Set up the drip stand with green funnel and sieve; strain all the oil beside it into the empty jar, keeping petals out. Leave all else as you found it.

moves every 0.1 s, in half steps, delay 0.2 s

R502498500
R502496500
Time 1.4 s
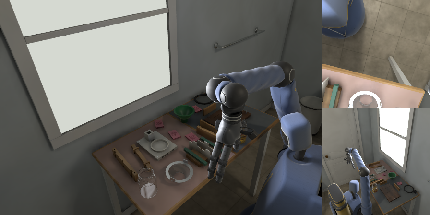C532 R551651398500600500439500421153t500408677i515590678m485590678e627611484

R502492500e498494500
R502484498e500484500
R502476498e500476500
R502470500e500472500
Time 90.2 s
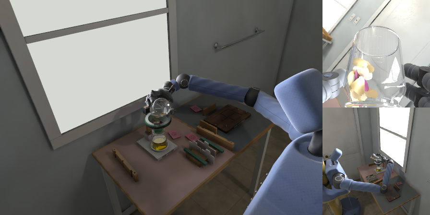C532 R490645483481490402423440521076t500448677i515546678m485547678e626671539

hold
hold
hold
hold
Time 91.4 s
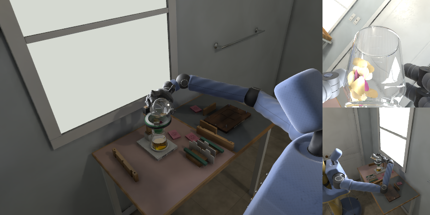C532 R490645483481490402423440521076t500448677i515546678m485547678e626671539

R502494489513500506500
R504492481527500509500
R508490475538500514500e509380512
R509494473545500515500e507372504
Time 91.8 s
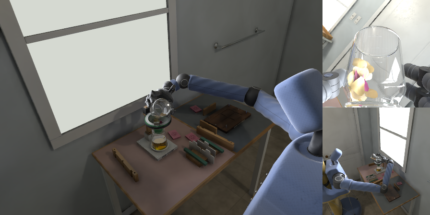C532 R490645481481499402426435515076t500448677i515546678m485547678e627661540

R509492473550500518500e504372500
R511492470559500522500e502370492
R511496470565500523500e501380487
R509494473568500523500e502394485
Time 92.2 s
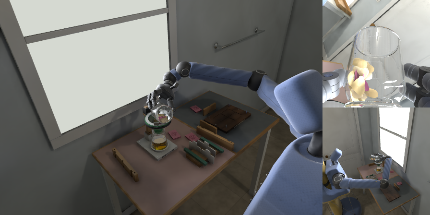C532 R492646476478531408436424489076t500448677i515546678m485547678e629635540

R509496477570500524500e511394481
R510500476572500525500
R510502471569500525500
R511498467567500524500
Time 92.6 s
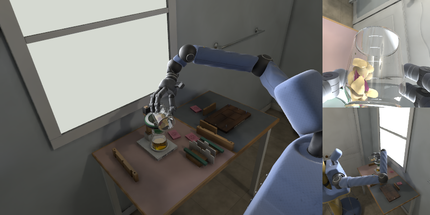C532 R494647472468568434451429450076t500448677i515546678m485547678e632613536

R515484460567500524500
R523452439564500525500e519390458
R541428429560498525500e525382447
R568426445555492522500
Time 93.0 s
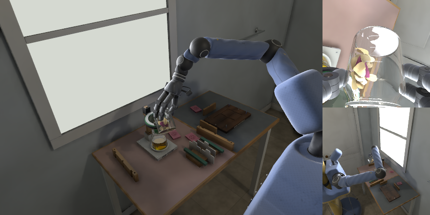C532 R496646466455584469461450422076t500448677i515546678m485547678e636591529

R591444480545486518500
R606472522525480513500
R611492548510478506500e647550516
R609498559503476502500e650564511
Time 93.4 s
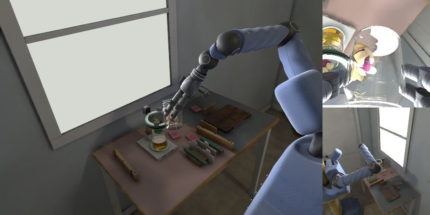C532 R512633458442582497474478406076t500448677i515546678m485547678e654579523

R606498553504476500500e647568505
R605498550503476502500e644572494
R609496552503476502500e648578487
R611498556503476502500e643578477
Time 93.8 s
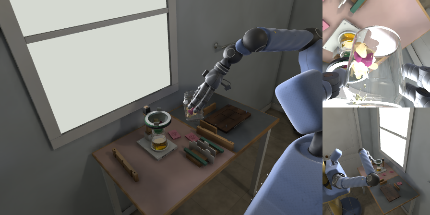C532 R539633472441580490494483402076t500448677i515546678m485547678e686592524

R612500558503476502500e635580470
R612500558504476505500e630580459
R613502557504476505500e622576453
R613518557504474505500e613580449
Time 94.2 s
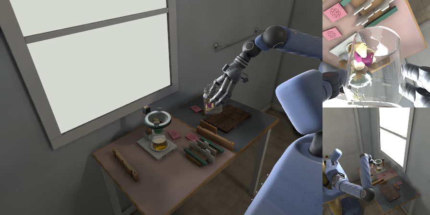C532 R564633485440578482512487402076t500448677i515546678m485547678e715608517

R608536556504470505500e603584450
R597564549503468507500e587582450
R580588542503468507500e573574453
R557606530503470507500
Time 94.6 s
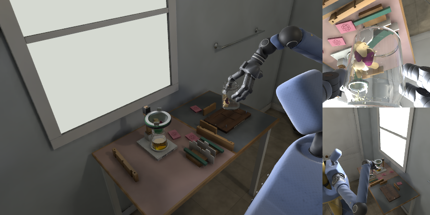C532 R585639495440576474531492405076t500448677i515546678m485547678e737625506

R538618518503474507500
R525626513501474505500
R522626511501476505500
R516618508504480505500
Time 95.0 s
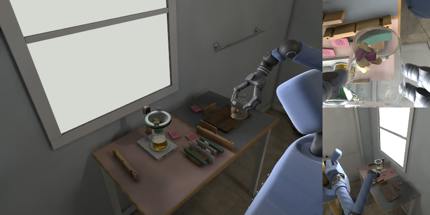C532 R596664501443573462552496415076t500448677i515546678m485547678e746637500

R514606504504482505500
R511588502501488503500
R504568500
R501546498503500499500
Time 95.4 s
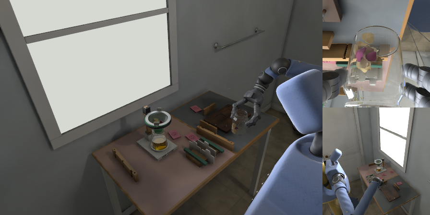C532 R600692503446570454565500424076t500448677i515546678m485547678e748643498

R501528498
R501518498
R499514497
R499508497
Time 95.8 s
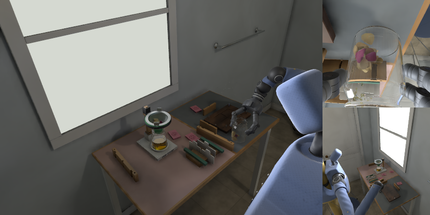C532 R600700503446571454565500424076t500448677i515546678m485547678e748645498

hold
hold
hold
hold
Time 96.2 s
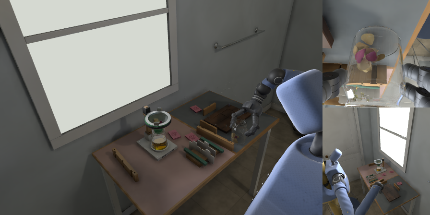C532 R600701503446571454565501424076t500448677i515546678m485547678e748645498

R501498498t500522497i500483498m500483498
Rt500510499i500492499m500492499
R501498498t500499500i500501500m500501500
R502494501t500498500i500502500m500502500
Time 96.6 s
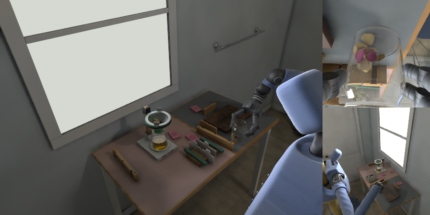C532 R600701503446571454565500424077t500447677i515546678m485547678e748645498

R511482509t500497500i500503500m500503500
R523468516t500497500i500504500m500504500
R534452525t500491500i500511500m500511500
R541440532t500484500i500518500m500518500
